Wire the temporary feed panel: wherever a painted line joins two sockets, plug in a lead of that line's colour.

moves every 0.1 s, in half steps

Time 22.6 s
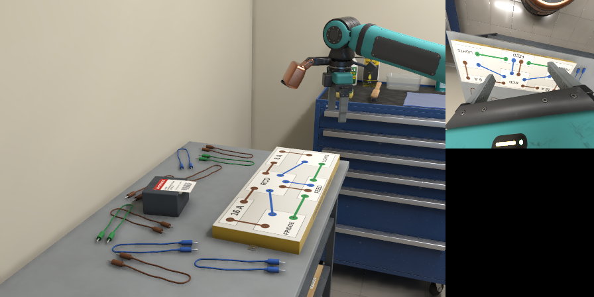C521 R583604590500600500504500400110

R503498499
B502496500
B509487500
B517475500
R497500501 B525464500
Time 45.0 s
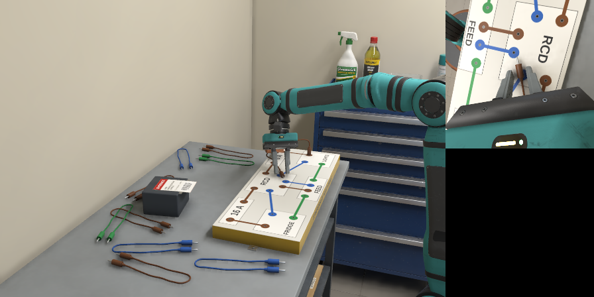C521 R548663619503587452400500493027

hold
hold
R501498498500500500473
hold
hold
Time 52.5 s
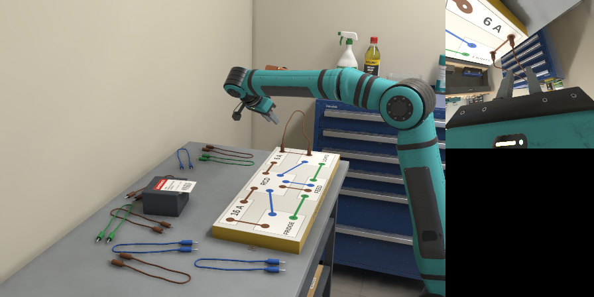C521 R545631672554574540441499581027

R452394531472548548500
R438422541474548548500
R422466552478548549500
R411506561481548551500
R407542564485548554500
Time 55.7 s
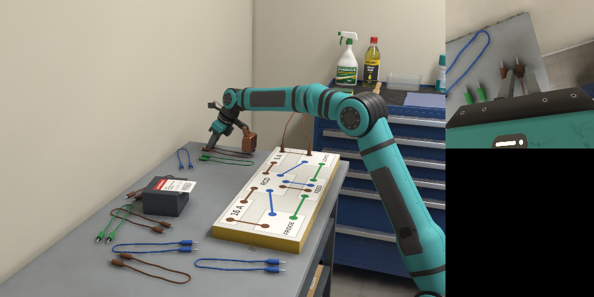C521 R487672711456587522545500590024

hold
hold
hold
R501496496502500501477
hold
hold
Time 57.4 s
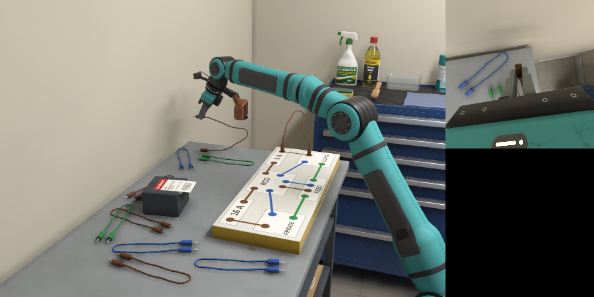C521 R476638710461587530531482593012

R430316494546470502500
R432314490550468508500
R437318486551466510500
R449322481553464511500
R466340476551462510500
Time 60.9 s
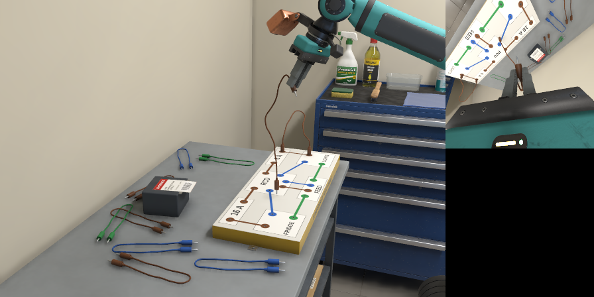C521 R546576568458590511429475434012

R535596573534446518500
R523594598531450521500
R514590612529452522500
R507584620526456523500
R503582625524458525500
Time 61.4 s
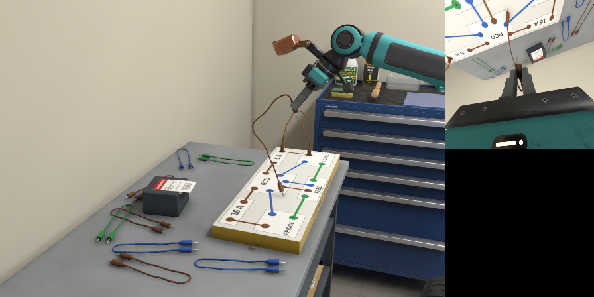C521 R551599590439579510466486407012

R500582628521458526500
R496586633520458528500
R493588637518458529500
R489590642515456530500
R486594645513456532500
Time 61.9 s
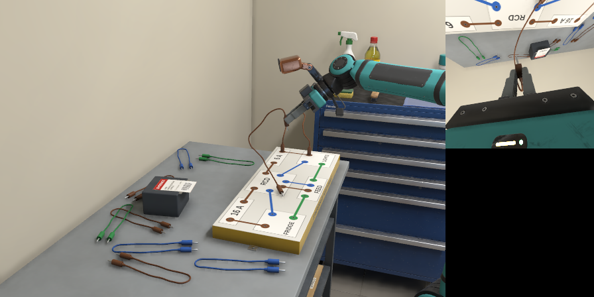C521 R549618618423563497500495400012

R483594648511460531500
R481596641508466528500
R484594619504476520500
R487592592502486513500
R491584558
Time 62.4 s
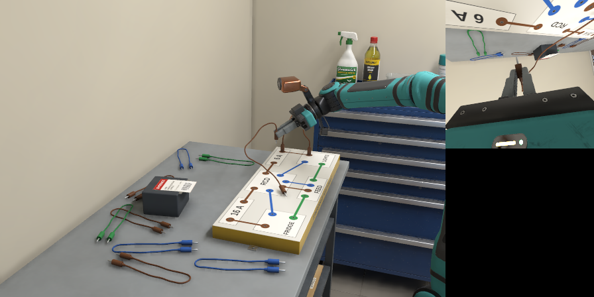C521 R545639645415550482520500402012

R496574532501498503500
R498554512
R501536503
R503518499
hold
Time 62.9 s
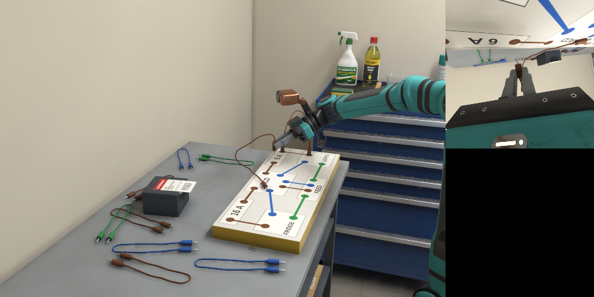C521 R544649648415550482521500402012

hold
hold
hold
hold
R501498498
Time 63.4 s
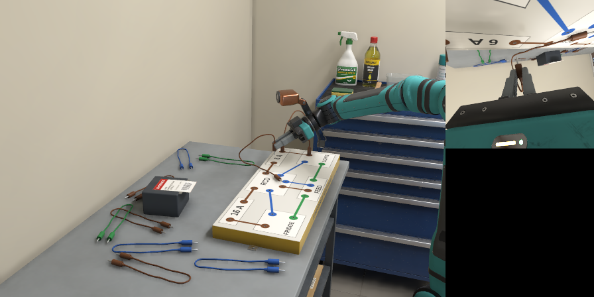C521 R544649648415550482521500402012

R499506496
R499516496
R499526496
R499532496
R499530496
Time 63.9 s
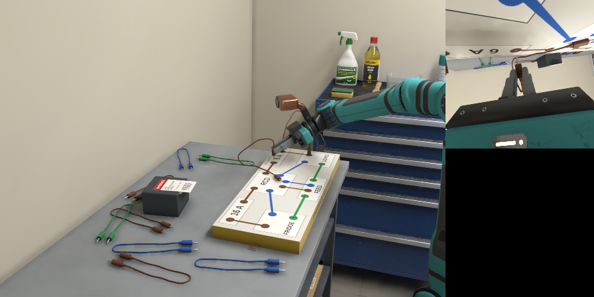C521 R544654648415550482521500402012

R501524496
R503522499
R503524499
R503528499
R503528499501500498500
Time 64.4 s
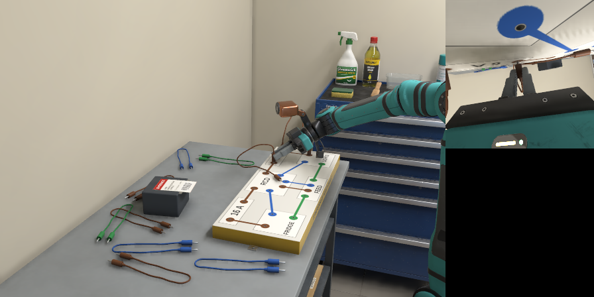C521 R544659647415549482521500402012

R501526498
R501526498
hold
hold
hold
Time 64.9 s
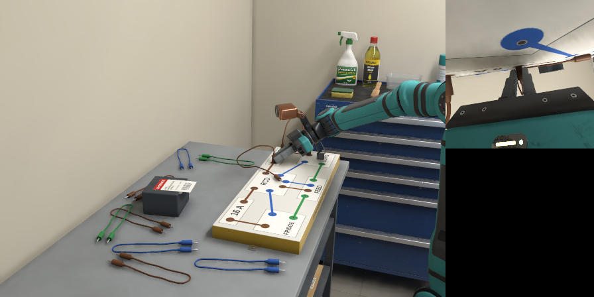C521 R544662648417553483520500402013

hold
hold
hold
hold
hold
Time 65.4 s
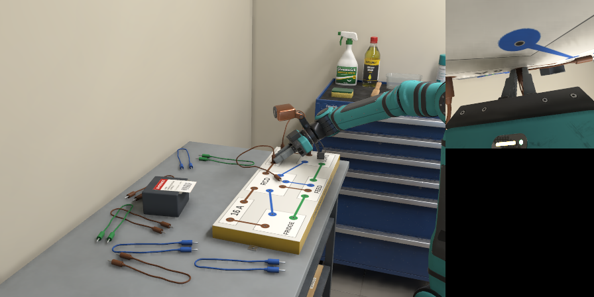C521 R544662648417553484519500402013

hold
R494498498
R495492496499496510514
R495490496
hold
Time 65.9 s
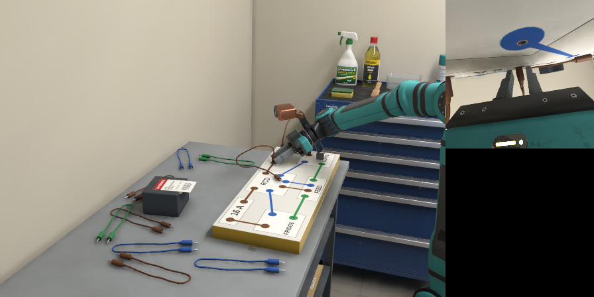C521 R544662648417552483520500402027

R499496497500498506500
R501496498
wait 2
R507492498
R515486501
R527470502499500502500
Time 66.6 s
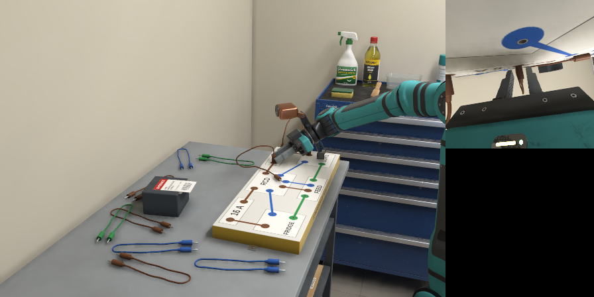C521 R545661648416551482521500402027

R536454505501504496500
R538434506503514484500
R534418505505522472500
R523402499505530458500
R513392498502538448500
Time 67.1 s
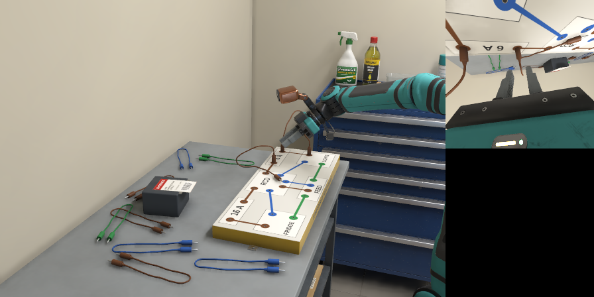C521 R551645649425566494507499400027

R507386498500544443500
R506384500498546441500
R504394495495546439500
R502410488490548440500
R499446472486548441500
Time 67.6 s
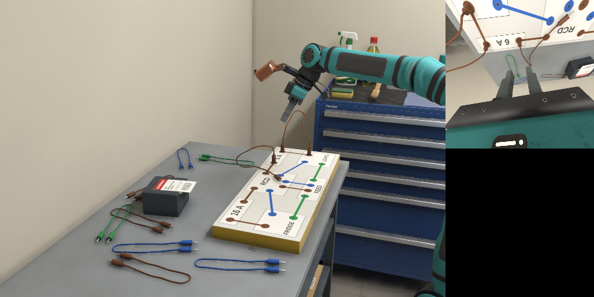C521 R552625648458590509477499403027

R495482456481548443500
R490522440476546444500
R486550428471546446500
R484568421467546447500
R484572415464546450500
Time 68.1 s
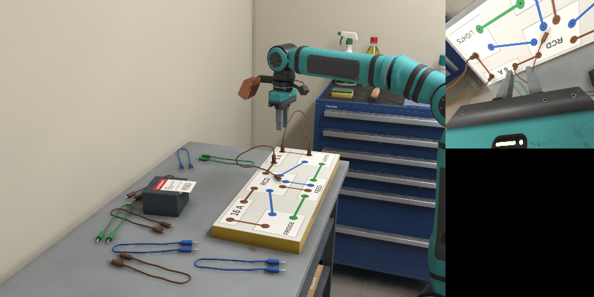C521 R549631634504600497442500419027

R482568412459544451500
R480560407457544457500
R481554412457540463500
R483550423464534469500
R488548441471524480500
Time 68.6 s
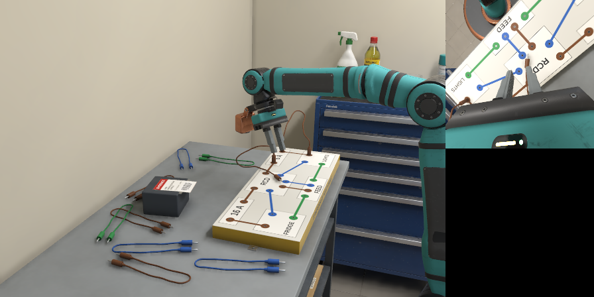C521 R545643617528590465420501440027

R492546460481516487500
R497538478489510494500
R499526489
R501514496
hold
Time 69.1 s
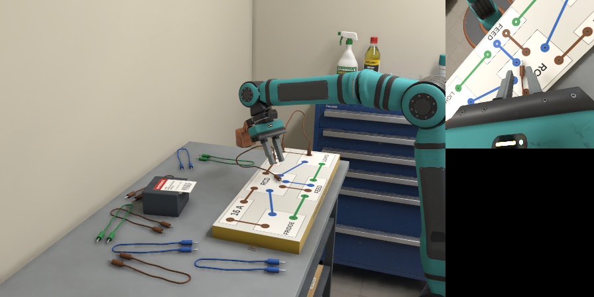C521 R544650613529586458417501444027

hold
hold
R503508497
R503522497
R504538495497500501500
R504548495
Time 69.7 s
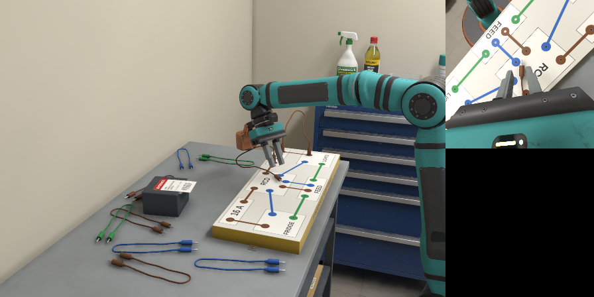C521 R544654613529586457417500444027

R503550497
R503542497500502500500
R503528499
R503516499
hold
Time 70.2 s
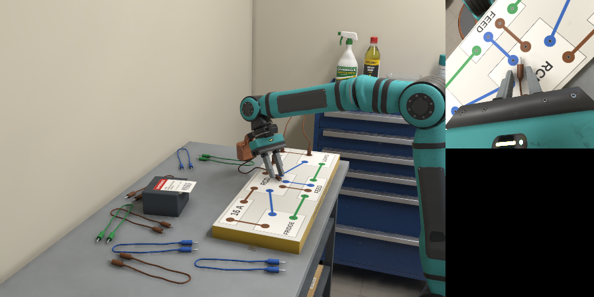C521 R544662613528585456417500445027

hold
hold
R501498498500500500473
hold
hold
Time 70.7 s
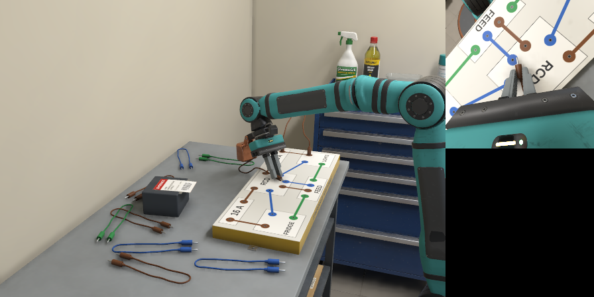C521 R544663613528585456417500445012

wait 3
R502490501
R499480502502500501500
R498462508507504504500
R494446511514512509500
R493428516525522514500
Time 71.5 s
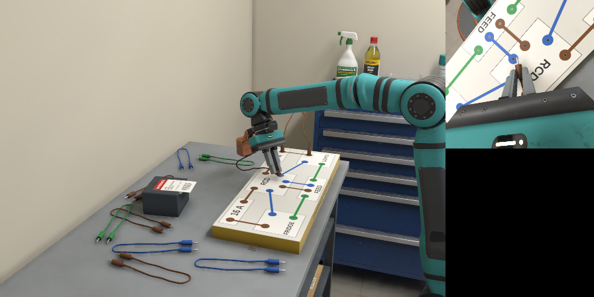C521 R543658614526587459415500447012

R491418520534530518500
R493410523544538521500
R492408525552544521500
R490412530557546519500
R486418537558548515500
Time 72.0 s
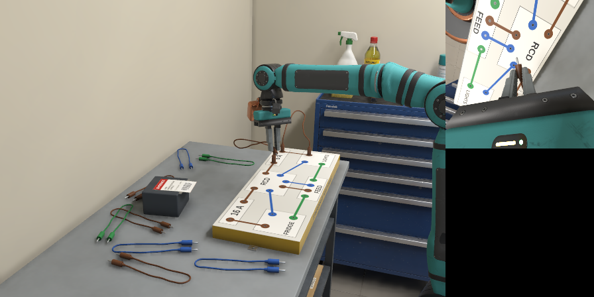C521 R541640619504599485404500473012

R481434551560546509500
R476448561561546505500
R472462573561546501500
R468472578561548499500
R474486567561548493500
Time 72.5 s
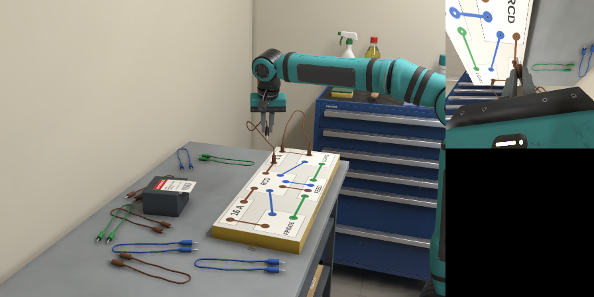C521 R536629633503596528400500508012

R479500546561548488500
R491516510560546484500
R499530477559546479500
R508542450555546474500
R512550439551544473500
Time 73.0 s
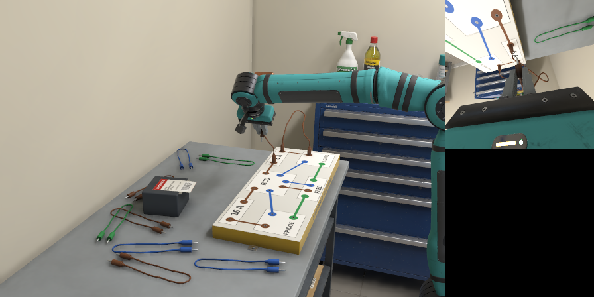C521 R533632636525576559408500539012

R514554439542538474500
R512558449532532479500
R511556466520522485500
R507552479509512490500
R506540489504506495500
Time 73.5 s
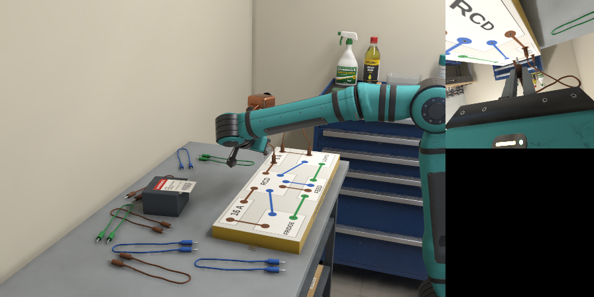C521 R535645625551553568420500560012

R504526495
hold
R503504499
hold
hold
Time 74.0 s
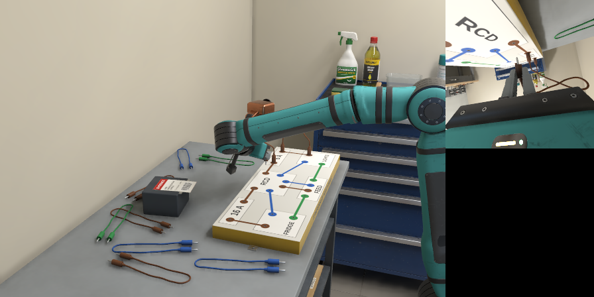C521 R535649625553552567421500561012

hold
R501508498
R501518496
R501528496
R503532497
R503530499
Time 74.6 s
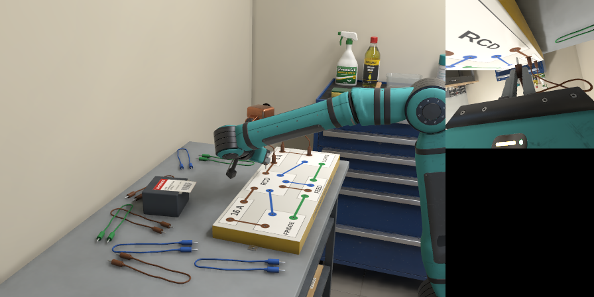C521 R535653625553552567421500561012

R503526499
R501524498
R501524498
R503526499
R503528499
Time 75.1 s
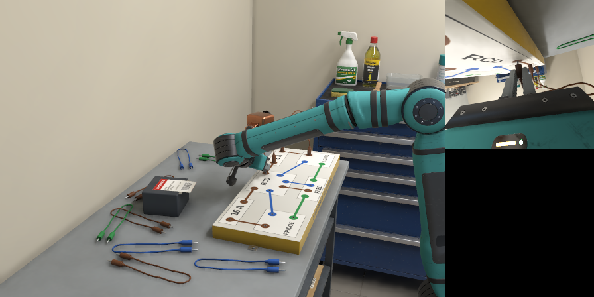C521 R535659625553551568421500562012

R503526499
R503528499
R501522498
hold
hold
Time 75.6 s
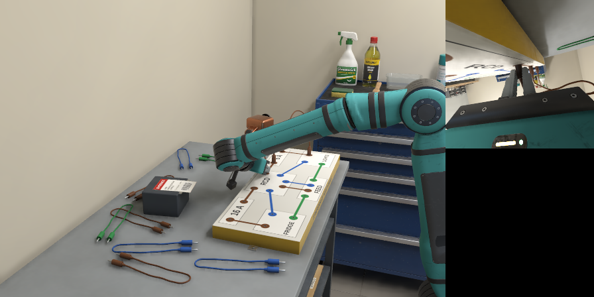C521 R535660625553549569421499561012

hold
hold
R503506499
R503496499494500504515
R503494499
R503490499
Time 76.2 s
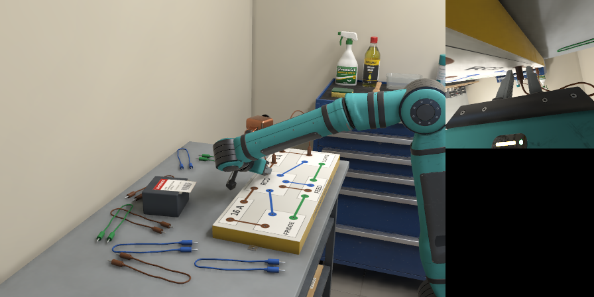C521 R535661625553551568421500561027

hold
hold
hold
R498490493
R494484487
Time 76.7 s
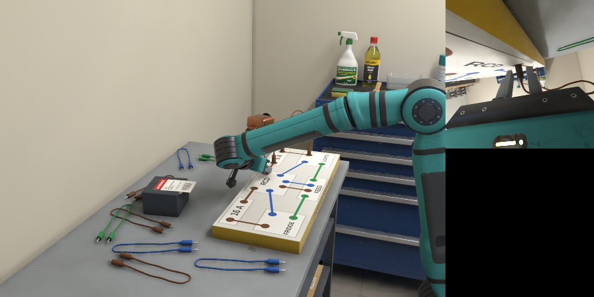C521 R535660625552552568421500562027

R487470477497496501500
R481454467497492503500
R480428460491484508500
R483404456484474511500
R488382458474460515500
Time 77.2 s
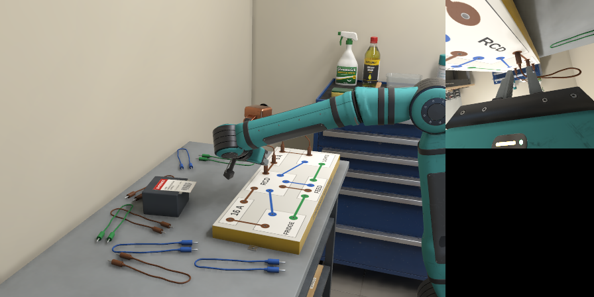C521 R532651619547555569418500557027

R495368458467448517500
R500366456463442517500
R500372449459440516500
R499398432458438512500
R499430411458438507500
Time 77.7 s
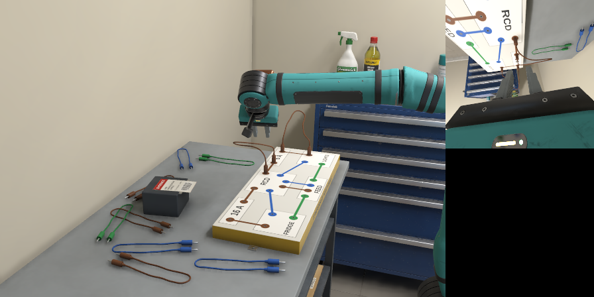C521 R530623608511579561401501517027

R501470387457438503500
R500500370456440500500
R500524359455440496500
R500536357454440491500
R499540355456438486500
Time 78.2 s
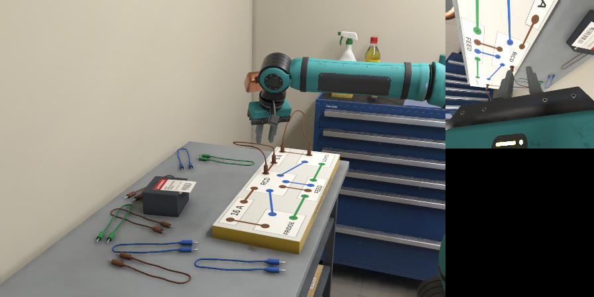C521 R530622581491594532404501471027

R501542355458440482500
R501542355459440478500
R501542355462440475500
R503542356463440471500
R503542356466440468500
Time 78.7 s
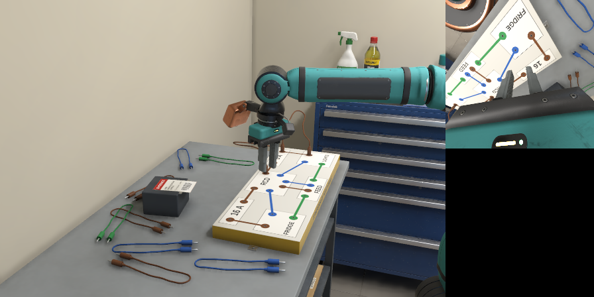C521 R530630553498600504424501435027

R502544358469440465500
R501548361473440462500
R501558368475440460500
R502568379480442460500
R503580396485448462500
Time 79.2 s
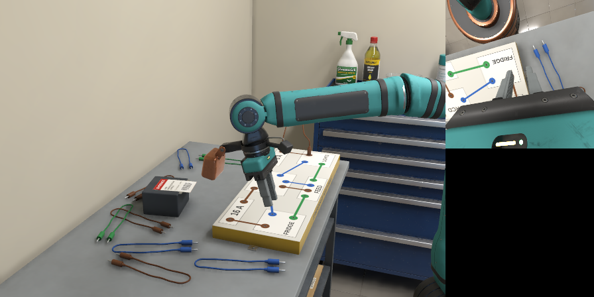C521 R530642522529595489465500406027

R502586417490456465500
R502582442494468475500
R503570465495480484500
R503548484
R502532494499496497500
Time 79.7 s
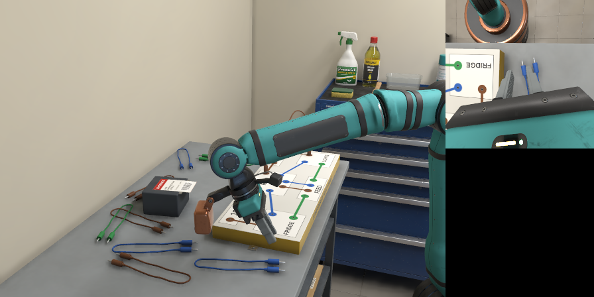C521 R531658509547588494488500401027

hold
R502506501
hold
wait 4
R501498503
hold
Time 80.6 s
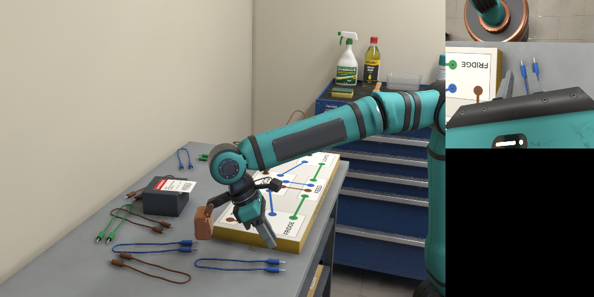C521 R531660509548588494488500401027

hold
hold
R501510498
R501522496501502498496
R500540494
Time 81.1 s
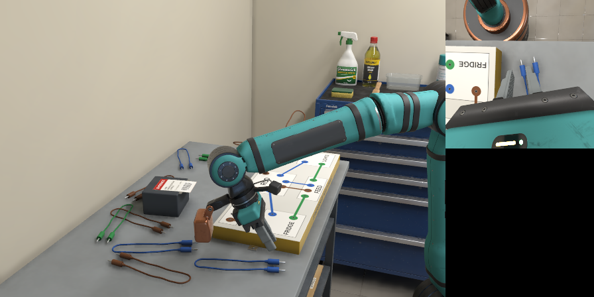C521 R530663509548587494488500401023

R500550494
R501548496
R503540499
R502528501
R502518501
